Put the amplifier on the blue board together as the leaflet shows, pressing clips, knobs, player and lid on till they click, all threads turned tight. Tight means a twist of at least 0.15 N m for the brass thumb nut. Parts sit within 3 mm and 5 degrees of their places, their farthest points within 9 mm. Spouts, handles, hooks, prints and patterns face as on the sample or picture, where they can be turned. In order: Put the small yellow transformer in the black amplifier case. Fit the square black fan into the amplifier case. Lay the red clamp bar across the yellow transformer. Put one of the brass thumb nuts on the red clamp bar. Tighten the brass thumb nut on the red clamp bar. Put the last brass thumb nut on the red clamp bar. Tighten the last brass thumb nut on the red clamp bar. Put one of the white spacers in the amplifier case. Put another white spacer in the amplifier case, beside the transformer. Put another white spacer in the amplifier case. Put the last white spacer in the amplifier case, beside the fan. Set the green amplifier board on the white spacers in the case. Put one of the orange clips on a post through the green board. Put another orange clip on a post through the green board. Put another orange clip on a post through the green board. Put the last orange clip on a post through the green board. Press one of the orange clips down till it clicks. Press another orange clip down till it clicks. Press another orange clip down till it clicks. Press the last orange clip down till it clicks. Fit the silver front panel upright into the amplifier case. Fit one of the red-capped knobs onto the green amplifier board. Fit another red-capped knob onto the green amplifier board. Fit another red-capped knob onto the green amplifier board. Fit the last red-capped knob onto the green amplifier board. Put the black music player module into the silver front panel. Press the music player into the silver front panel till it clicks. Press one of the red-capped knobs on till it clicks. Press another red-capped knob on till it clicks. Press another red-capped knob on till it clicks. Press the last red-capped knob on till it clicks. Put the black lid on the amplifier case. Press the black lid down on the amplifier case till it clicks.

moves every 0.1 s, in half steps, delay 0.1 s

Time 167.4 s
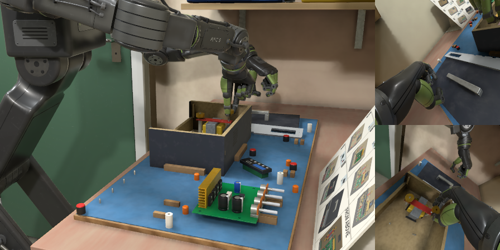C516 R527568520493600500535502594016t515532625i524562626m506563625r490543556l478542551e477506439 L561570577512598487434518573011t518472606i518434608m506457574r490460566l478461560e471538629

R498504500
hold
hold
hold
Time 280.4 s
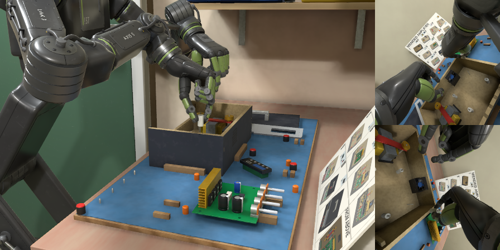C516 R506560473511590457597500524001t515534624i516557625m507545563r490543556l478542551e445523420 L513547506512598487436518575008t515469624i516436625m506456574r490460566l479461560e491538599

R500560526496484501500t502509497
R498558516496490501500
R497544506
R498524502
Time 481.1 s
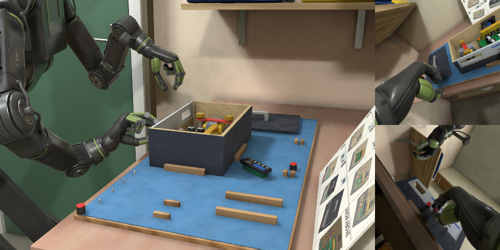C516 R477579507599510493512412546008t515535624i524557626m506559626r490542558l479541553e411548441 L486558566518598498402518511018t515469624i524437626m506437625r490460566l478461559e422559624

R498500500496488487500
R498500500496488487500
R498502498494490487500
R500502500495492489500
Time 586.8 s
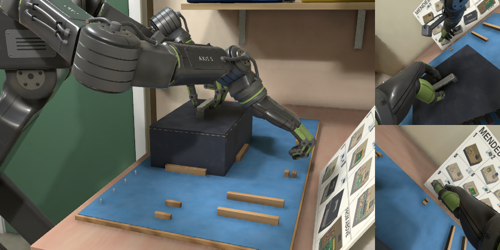C516 R546577455500600499599500485000t564595580i523580605m504584611r487578606l468569591e468515406 L510556505504600500406504534033t515478624i524430625m506429625r490460564l479461558e478532586

hold
Lr500499501
hold
L498490502t500512500i500487500m500488500
L498476500t500517500i500482500m500483500
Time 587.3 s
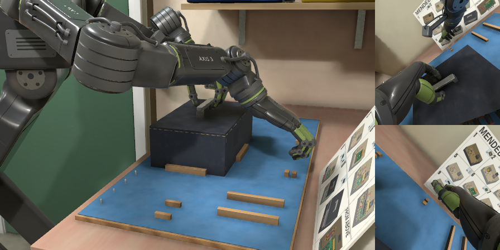C516 R546577455500600499599500485000t564595580i523580605m504584611r487578606l468569591e468515406 L510556505504600500406503534034t515478624i524429626m506429625r490460566l479461559e478532586

L501466496i500486500m500486500
L507468497498502500500t500507500
L506478499496504497500
L502494500495504493500
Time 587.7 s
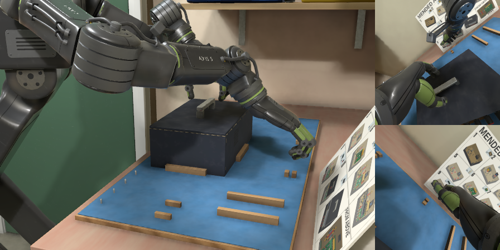C516 R546577455500600499599500485000t564595580i523580605m504584611r487578606l468569591e468515406 L512550504504600499406504534066t515494624i524413626m506412625r490460566l479461559e480529585

L494504497495500491500
L487506492497496493500
L489494494
L493474503504498503500
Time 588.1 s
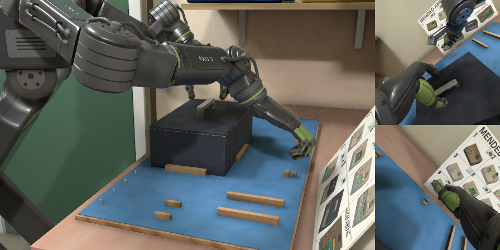C516 R546577455500600499599500485000t564595580i523580605m504584611r487578606l468569591e468515406 L511551502509600497406509534067t515494624i524413626m506412625r490460566l479461559e479531585

L498464512505498507500e517472496
L500466514505500507500e518466503
L500478512503500505500e511474506
L499488508e506488503
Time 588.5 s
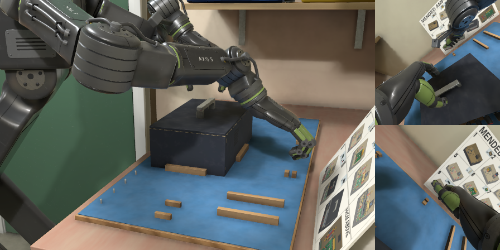C516 R546577455500600499599500485000t564595580i523580605m504584611r487578606l468569591e468515406 L510544504505600500406505534067t515494624i524413626m506412625r490460566l479461559e482525585

L497496504500500502500e502496502
hold
hold
hold
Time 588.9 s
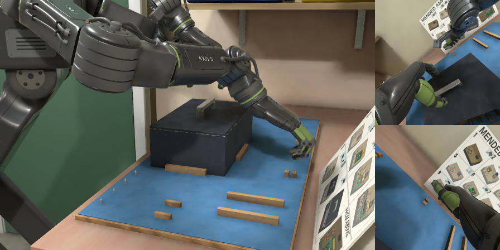C516 R546577455500600499599500485000t564595580i523580605m504584611r487578606l468569591e468515406 L510544505504600500406504534067t515494624i524413626m506412625r490460566l479461559e482524585

hold
hold
hold
hold
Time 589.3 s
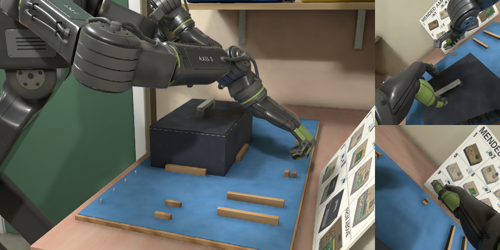C516 R546577455500600499599500485000t564595580i523580605m504584611r487578606l468569591e468515406 L510544505504600500406504534067t515494624i524413626m506412625r490460566l479461559e482524585

hold
hold
hold
hold
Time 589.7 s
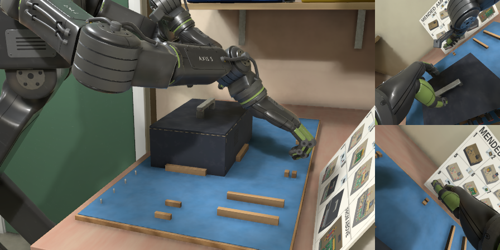C516 R546577455500600499599500485000t564595580i523580605m504584611r487578606l468569591e468515406 L510544505504600500406504534067t515494624i524413626m506412625r490460566l479461559e482524585

done
